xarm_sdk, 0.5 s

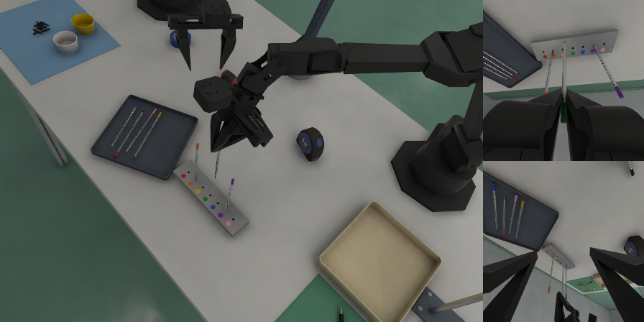R 334 -78 171, 30 34 -89, -81 59 -5, 66. L 479 77 163, 50 -13 -86, 30 95 3, 1. Camera 785 295 713, -48 -25 -84, -63 77 14
right.set_servo_cartesian([334.4, -77.6, 171.0, -177.0, 26.8, -125.0])
right.set_gripper_position(848)
left.set_servo_cartesian([479.0, 77.0, 163.1, 177.8, 31.1, 161.1])
left.set_gripper_position(11)

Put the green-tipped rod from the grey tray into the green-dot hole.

right.set_servo_cartesian([311.2, -78.4, 165.3, -179.8, 32.3, -137.2])
left.set_servo_cartesian([507.1, 91.6, 154.4, 179.4, 32.4, 174.0])
left.set_gripper_position(5)
